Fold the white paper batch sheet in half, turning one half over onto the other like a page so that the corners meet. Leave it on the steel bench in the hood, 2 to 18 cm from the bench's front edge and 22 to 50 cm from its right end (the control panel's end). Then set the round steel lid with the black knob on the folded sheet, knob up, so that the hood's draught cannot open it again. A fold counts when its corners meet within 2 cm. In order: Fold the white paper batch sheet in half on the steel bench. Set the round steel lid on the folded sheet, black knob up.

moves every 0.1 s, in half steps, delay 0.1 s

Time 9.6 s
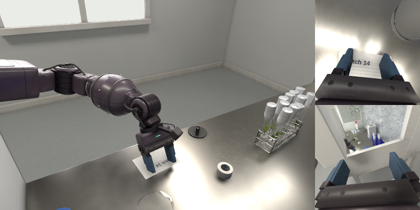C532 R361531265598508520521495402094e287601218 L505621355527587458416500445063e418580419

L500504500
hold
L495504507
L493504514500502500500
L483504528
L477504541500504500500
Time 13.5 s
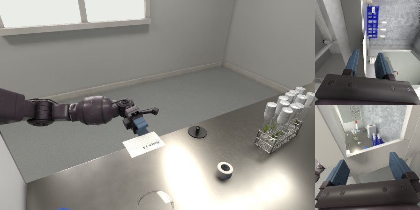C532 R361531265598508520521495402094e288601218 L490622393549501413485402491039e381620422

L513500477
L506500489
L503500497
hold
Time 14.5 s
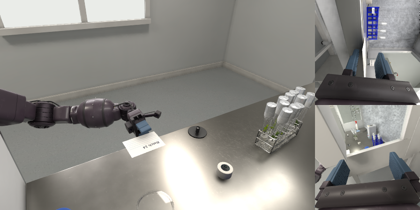C532 R361531265598508520521495402094e288601218 L492622389550501413485402491039e383621419

L506500489
L506500489
L506500489
L506500489
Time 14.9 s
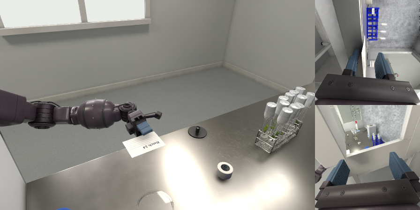C532 R361531265598508520521495402094e288601218 L494622387550501413485402491039e384622419

L500500500
hold
hold
hold
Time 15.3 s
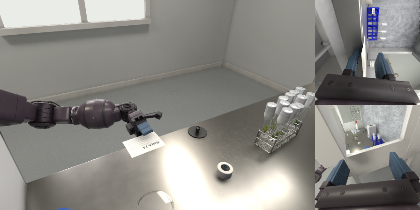C532 R362531265598508520521496402094e288601218 L494622387550501413485402490039e384621419

hold
hold
L499500502
L499500504500500500461
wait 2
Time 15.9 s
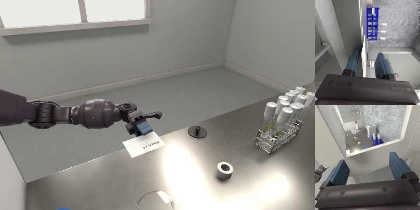C532 R361531265598508520521495402094e288601218 L494622388550501413485402490039e384621419

hold
hold
hold
hold
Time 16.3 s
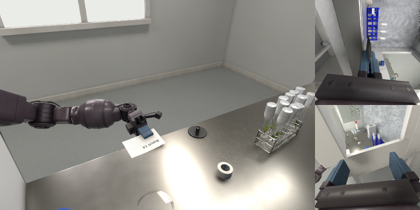C532 R361531265598508520521495402094e288601218 L494622388550501413485402490002e384621419

hold
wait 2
L498496499503500491500
L498490499509500480500
L499482497519502466500
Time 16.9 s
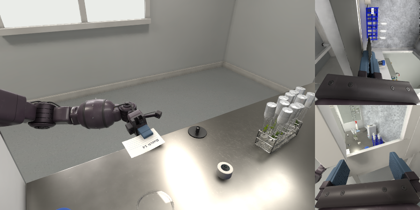C532 R361531265598508520521495402094e288601218 L493622388550500413480403489002e384622419

L499476496525502454500
L500478489529500444500
L498482487531498439500
L500486483531498437500
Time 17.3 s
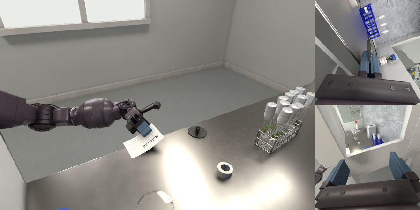C532 R361531265598508520521495402094e288601218 L493617386549498413448419472002e385623417

L500490483531498437500e505524468
L500494483531498437500e506524466
L500496483533496438500e505522470
L498498482533496438500
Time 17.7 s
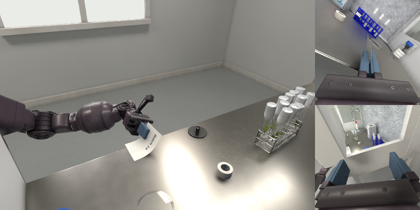C532 R361531265598508521521495402094e287601218 L493615382549496413420459457002e385628411

L496498482535498438500
L494500487535498438500
L493500489537498439500
L492502493538496442500
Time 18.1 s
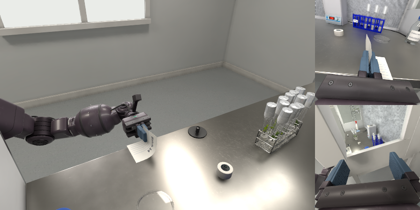C532 R361531265598508520521495402094e288601218 L492615379549495413413510451002e386631406

L492504493538498442500e498514482
L491506495538498442500
L494506494539498440500
L493506495541498440500
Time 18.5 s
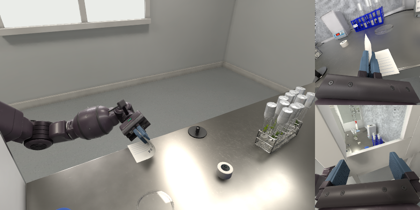C532 R362531265598508520521496402094e288601218 L491616378549499413429558459002e385634403

L493508495542500443500
L495512496542502443500
L496514499542502443500e500506489
L496516499541502447500e500506489
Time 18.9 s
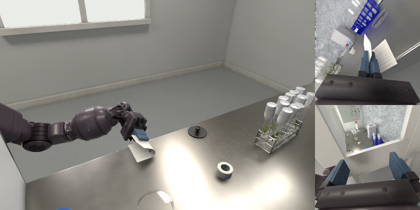C532 R361531265598508520521495402094e288601218 L489618377549504413462591483002e384635402

L496516499536504453500e498504495
L498514499527504465500e498502499
L500510500519502477500
L502508501510500489500
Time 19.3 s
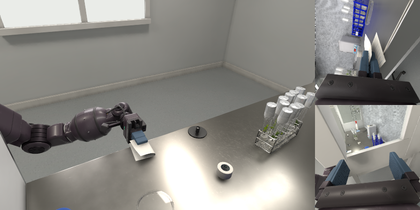C532 R361531265598508520521496402094e288601218 L489620377548509413492600506002e384636400

hold
hold
L500504500500500500512
L498504499500500500515
hold
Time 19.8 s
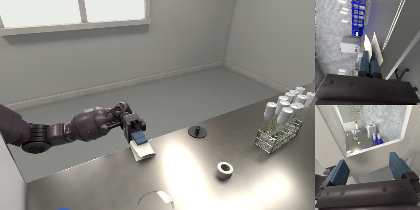C532 R361531265598508520521496402094e288601218 L489621377549510413496600509002e384636400

hold
hold
L500514500501500504520
L502504501498500506500
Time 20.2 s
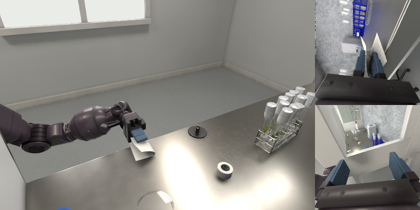C532 R361531265598508521521496402094e288601218 L489618376549509413496600508019e384636400

L504504499496500511526
L506496500494498517500
L509500503490498522527
L513496505484498526500
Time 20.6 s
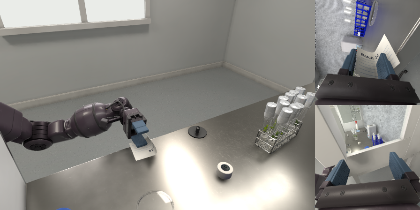C532 R361531265598508521521496402094e288602218 L489614376549510413489599505055e385634402

L516500508480496531528e511494500
L521496512474496537500e515492499
L523502513472496543500e518488502
L519498511468496548500e512488507
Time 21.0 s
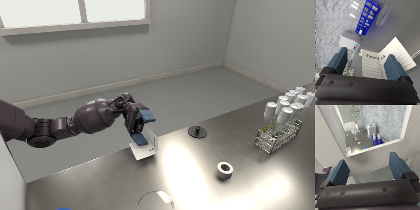C532 R361531265598508521521496402094e288601218 L493609378549507413470595490087e389632403

L512490509467498550500e509488510
L506490506465498551500
L505494504464498553500
L506506502466496554500
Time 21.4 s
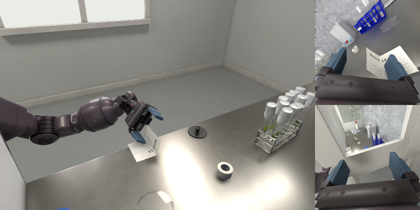C532 R361531265598508520521495402094e288601218 L495608380549504413439573469090e391629405

L505514498468498552500
L503520492472498549500e496502499
L502520488475498546500
L499522485477498541500
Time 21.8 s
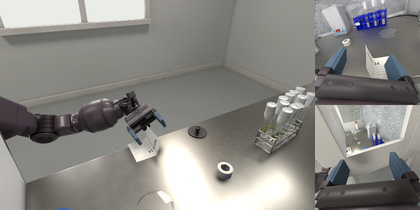C532 R361531265598508521521495402094e288601218 L496611379549503413419537455090e390629406

L499520485481500534500
L500516487487500525500
L501512492490500516500
L501508498495500507500
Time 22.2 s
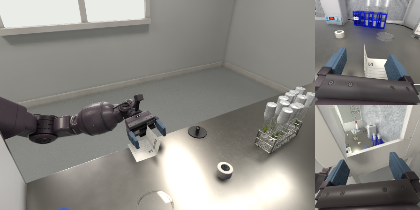C532 R361531265598508520521495402094e288601218 L496614376549503413413512452090e389629406

L500502500
hold
L500500500
L498502499
L492504493503500497500
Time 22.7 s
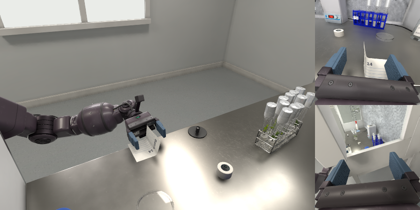C532 R361531265598508520521495402094e288601218 L496615376549503413413510452090e389629406

L484508490505500493500
L488512491505500493500
L495512496504500495492
L498510499504500495500
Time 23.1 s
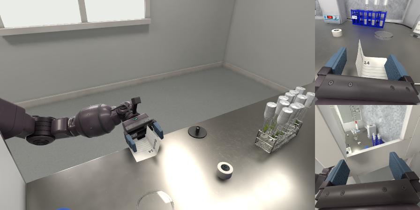C532 R361531265598508520521495402094e288601218 L494616375549503413413514452090e387631406

L498506499505500493481
L494506498506500489500
L489506494507500488468
L486504493510500484500
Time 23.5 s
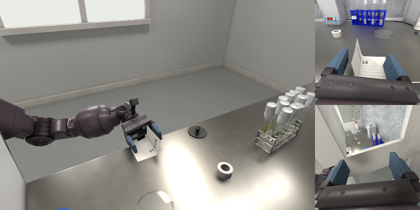C532 R361531265598508521521495402094e287601218 L493616374549503413414520453076e386632405

L484502490511500481490e487514489
L483502489512500479490e486516486
L483502489512502479490
L484504492511502483500
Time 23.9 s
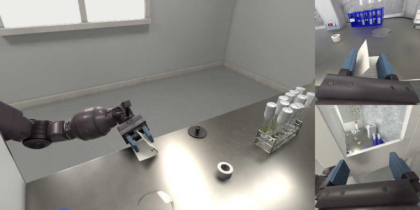C532 R361531265598508520521495402094e288601218 L490616372549503413418534454047e383634404

L486506493510500484497
L488508493508500490500
L491508495505500493497
hold
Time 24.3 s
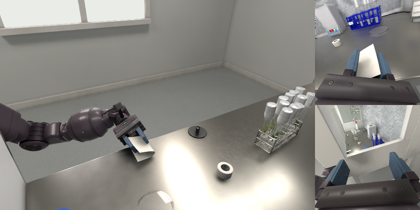C532 R361531265598508521521495402094e288601218 L487616370549503413422545457037e380636403

hold
hold
L500510500495500509497
L500512500491500518500
